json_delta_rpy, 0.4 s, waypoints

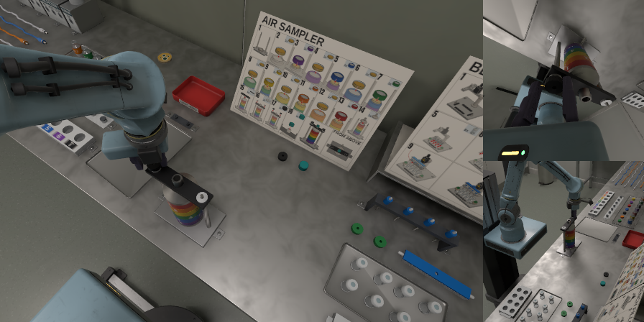R 430 147 212, 0 0 -100, 70 -72 0, 35. Base. Camera 285 -125 664, 45 26 -86, 55 -83 4

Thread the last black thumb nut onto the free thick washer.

{"arm": {"position": {"x": 38.6, "y": -17.4, "z": 23.8}, "rotation": {"roll": 0.3, "pitch": 0.0, "yaw": 17.5}}, "base": {"forward": 0.0, "left": 0.6, "turn_left": 0.0}}
